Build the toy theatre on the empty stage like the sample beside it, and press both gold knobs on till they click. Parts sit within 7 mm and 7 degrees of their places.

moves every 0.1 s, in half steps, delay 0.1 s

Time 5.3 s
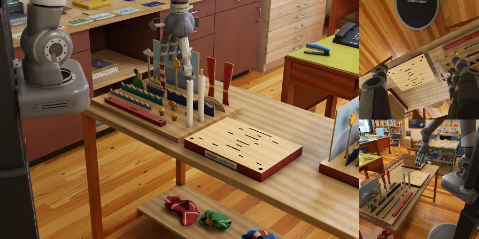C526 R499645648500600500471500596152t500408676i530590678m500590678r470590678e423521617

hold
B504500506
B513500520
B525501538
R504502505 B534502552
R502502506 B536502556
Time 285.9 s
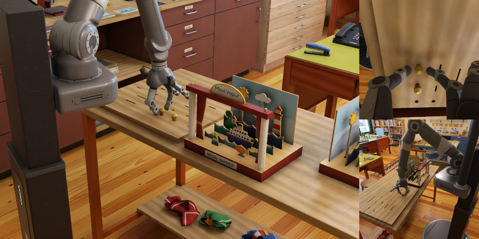C526 R481716715504600504568495573036t500469675i530623659m500528678r470624657e452555686

hold
hold
Rt500503500m500497500
R500500500t500504500m500496500
Rt500504500
Rt500504500m500496500
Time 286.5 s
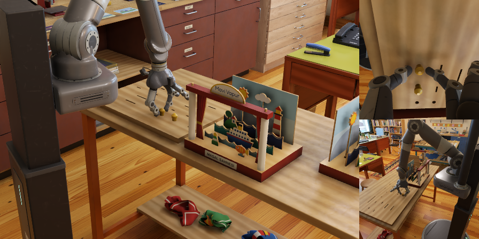C526 R481717715504600504568495573032t500471675i530623659m500526678r470624657e453556686

Rt500504500m500496500
Rt500504500m500496500
Rt500504500m500496500
Rt500504500m500496500
Rt500504499i500501499m500493498r500499501
Rt500516494i500498502m500475489r500495504
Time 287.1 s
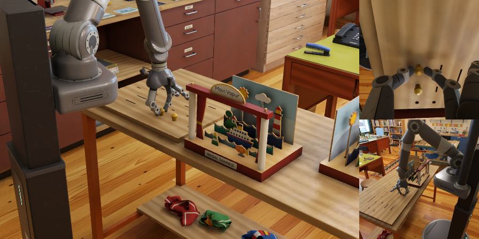C526 R481717715504600504568494573021t500476676i530623659m500521678r470624657e453556686

Rt500526488i500495505m500460478r500493506
Rt500529485i500492507m500457474r500492506
R500498500t500530485i500491507m500457474r500492506
R500492500i500492506m500457475r500492506
R500486500t500529486i500493505r500492505
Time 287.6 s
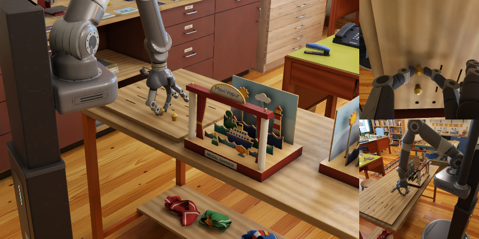C526 R481717715504600504568495573017t500479675i530616664m500519677r470617663e453556686

R500484500i500495504r500492505
R500486500i500496503r500492505
Ri500499501r500492505
Rr500492504
Rr500491504
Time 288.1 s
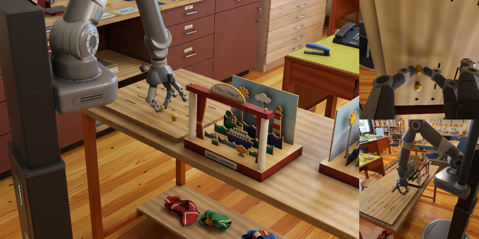C526 R481714715504600504568494573017t500479675i530607671m500519677r470604672e452553685

hold
R501498497
R502488495
R506476489
R512454476
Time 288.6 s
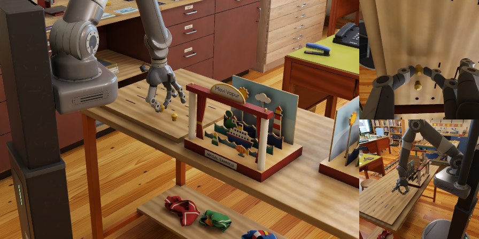C526 R481713714504600504568495573017t500479675i530607671m500519677r470595676e451552684

R516436465
R521422457e476444447
R523412452e471440439
R523410452
R527410450
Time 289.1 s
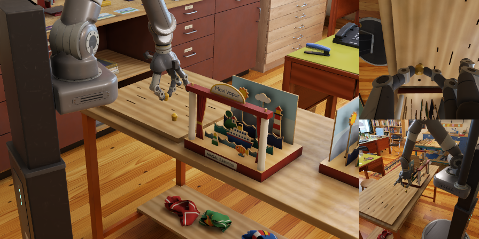C526 R486697706504600505568494573017t500479675i530607671m500519677r470595676e447538670

R527410450
R527410450
R526412448497500499500
R529414445
R532418440
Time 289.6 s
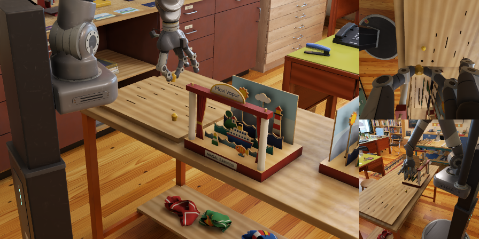C526 R494669691504600505568493573017t500479675i530607671m500519677r470595676e439525648

R536426434
R539442426
R543462420
R542488422
R535510432
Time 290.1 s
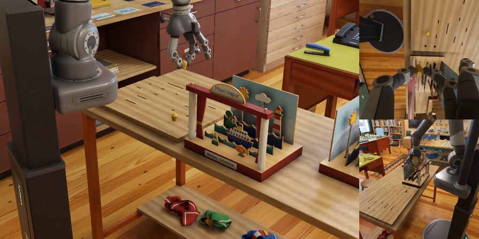C526 R504651671505600505568493573017t500479675i530607671m500519677r470595676e434519630

R525520449
R516522465
R510520481
R504516494
R500512500
